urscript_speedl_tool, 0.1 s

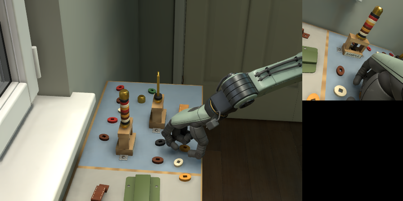R 88 791 957, -6 99 -9, -80 0 60, 17, tips 22 31 129, 23 82 130, 8 52 89, -13 48 79. Camera 813, 0 54 84, 100 0 0

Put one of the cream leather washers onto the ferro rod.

speedl(in_tool([0.071, -0.005, 0.067, 0.00, 0.01, 0.12]), a=5)
rq_move(221)
set_thumb([-0.001, 0.023, 0.000])
set_index([0.000, -0.020, 0.000])
set_middle([0.000, 0.000, 0.000])
set_ring([0.000, 0.000, 0.000])
